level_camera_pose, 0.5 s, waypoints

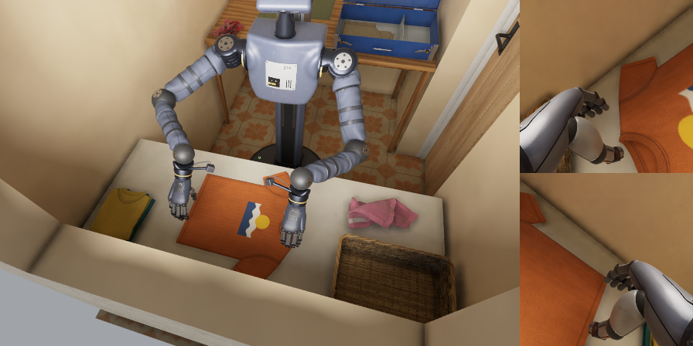R -322 1011 543, 0 100 0, -27 0 -96, 70, tips 15 5 124, 21 89 125, 4 89 125, -12 90 122, -28 92 108. L 44 1012 437, 0 100 1, 28 -1 96, 66, tips 15 -8 125, 21 -88 126, 4 -90 125, -12 -90 121, -27 -92 108. Base. Camera 1110, -5 82 56, 100 6 0
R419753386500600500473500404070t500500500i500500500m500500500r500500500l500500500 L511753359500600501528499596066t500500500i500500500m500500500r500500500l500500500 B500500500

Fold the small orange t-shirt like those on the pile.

R416771378500600500473500404070m500499500 L502771354500600500527500596071t500504499i500498499
